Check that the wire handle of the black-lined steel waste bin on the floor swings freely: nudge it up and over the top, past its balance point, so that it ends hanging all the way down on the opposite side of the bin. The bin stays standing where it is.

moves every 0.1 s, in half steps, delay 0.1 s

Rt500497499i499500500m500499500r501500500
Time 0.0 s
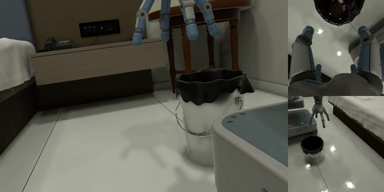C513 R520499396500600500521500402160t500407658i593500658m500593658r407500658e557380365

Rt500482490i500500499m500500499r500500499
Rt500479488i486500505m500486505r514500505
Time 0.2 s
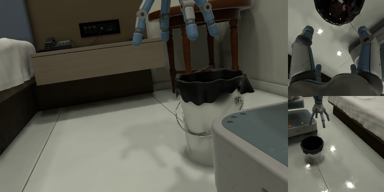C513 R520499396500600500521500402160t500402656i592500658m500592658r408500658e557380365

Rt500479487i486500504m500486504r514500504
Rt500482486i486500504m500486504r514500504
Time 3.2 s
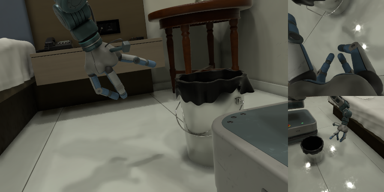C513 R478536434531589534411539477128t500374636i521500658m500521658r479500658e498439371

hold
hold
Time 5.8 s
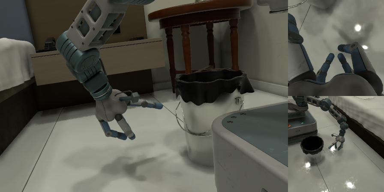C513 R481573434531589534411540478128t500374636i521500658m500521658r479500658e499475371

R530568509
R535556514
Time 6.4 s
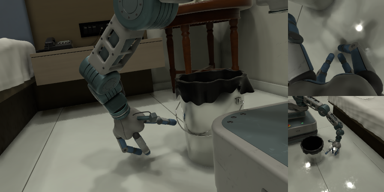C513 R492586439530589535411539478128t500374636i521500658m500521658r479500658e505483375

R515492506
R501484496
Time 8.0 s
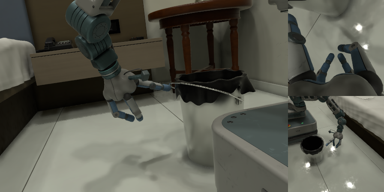C513 R489552436530589536411539477126t500375637i521500658m500521658r479500658e506448375

R539454526t500500499
R543462529t500498499
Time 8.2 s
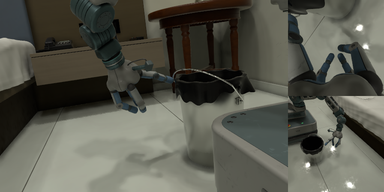C513 R493547438530589536411539477124t500377638i521500658m500521658r479500658e509444376

R550476532t500497497e542484521
R555486536e542488523
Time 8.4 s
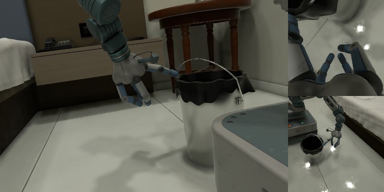C513 R498544442530589535411539477127t500375636i521500658m500521658r479500658e513441378

R553486538
R544474535
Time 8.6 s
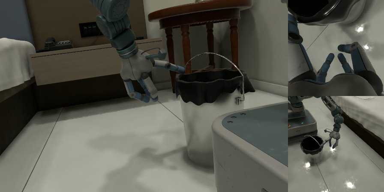C513 R504543446530589535411539477125t500377638i521500658m500521658r479500658e517440381

R534448531
R518438523
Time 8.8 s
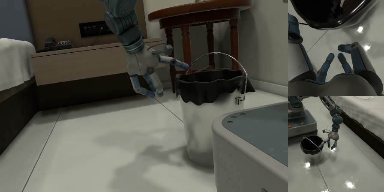C513 R508538449530589535411539477124t500377639i521500658m500521658r479500658e520437382

R506458513
R503486504
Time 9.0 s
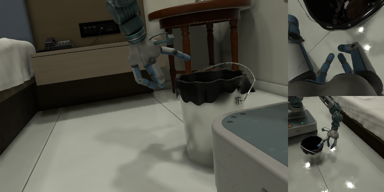C513 R509533451530589535411539477124t500377639i521500658m500521658r479500658e522434382

hold
hold
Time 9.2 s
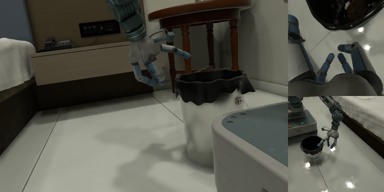C513 R509533451530589535411539477124t500377639i521500658m500521658r479500658e522434382

hold
hold
R480470489t500531517i541500501m500541501r459500501
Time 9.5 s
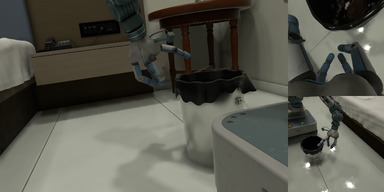C513 R509533451530589535411539478124t500377639i521500658m500521658r479500658e522434382

R462438476t500541519i558500500m500558500r442500500
R450422468t500527516i564500500m500564500r436500500
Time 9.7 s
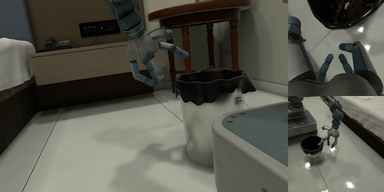C513 R505526448530589536411539477129t500400652i548500661m500548661r452500661e520431379

R456424469498502498500t500506506
R454424469t500495501i525500497m500525497r475500497
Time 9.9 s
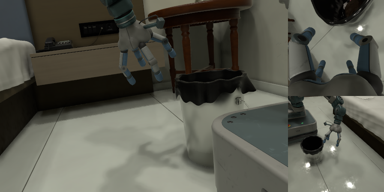C513 R500518445530589535411539478154t500409657i582500660m500582660r418500660e518428375

R457430473i511500497
R473456482
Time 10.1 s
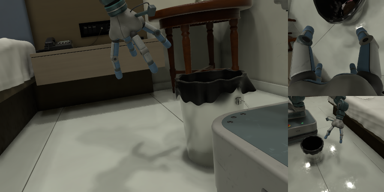C513 R495511442530589535411539478160t500406658i591500658m500591658r409500658e516426372

R491484493m500502499
hold
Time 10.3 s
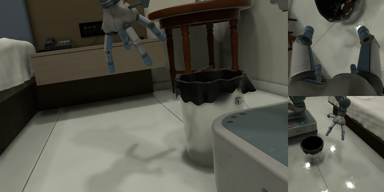C513 R494509441531589534411539478160t500406657i593500658m500593658r407500658e515425371

hold
hold
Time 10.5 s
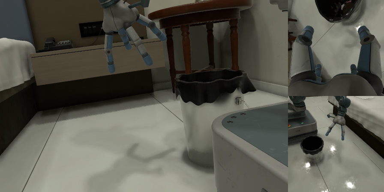C513 R494509441531589534411539478160t500406657i593500657m500593658r407500658e515426371

hold
hold
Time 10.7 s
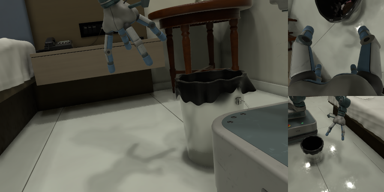C513 R494509441531589534411539478160t500406657i593500657m500593658r407500658e515426371

hold
hold
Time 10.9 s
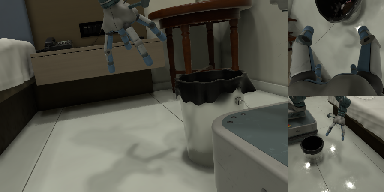C513 R494509441531589534411540478160t500406657i593500657m500593658r407500658e515426371

hold
hold
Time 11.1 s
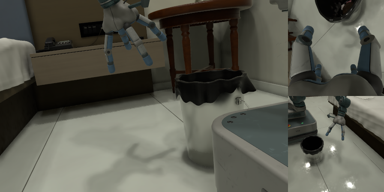C513 R494509441531589534411540478160t500406657i593500657m500593658r407500658e515426371

done
